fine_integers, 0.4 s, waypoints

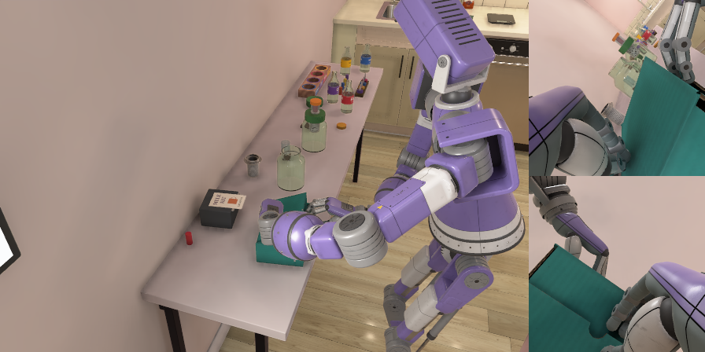R 382 9 82, 83 2 -56, 56 1 83, 18, tips 15 30 125, 21 62 125, 4 63 125, -12 64 122. L 507 68 108, 29 -41 -86, 2 91 -42, 0, tips 14 -47 123, 21 -53 126, 4 -51 125, -13 -51 122. Base. Camera 309 1124 1023, 16 -81 -57, -98 -18 -2
38175,917,8176,16185,16546,8722,1761,1474,3015,12453,2076,6237,12542,371,6315,12497,-1220,6367,12160,50709,6771,10765,-584,27764,-6139,0,1356,-4694,12295,2109,-5262,12592,374,-5135,12483,-1256,-5054,12158,0,0,0

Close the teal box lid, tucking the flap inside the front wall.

37248,828,10052,16451,16813,8461,2205,1479,2860,12454,2167,6958,12641,372,6499,12548,-1220,6567,12160,50642,6775,10309,-550,27809,-6054,0,1454,-4595,12294,2143,-4899,12499,373,-5236,12483,-1255,-5133,12155,3,-16,-1
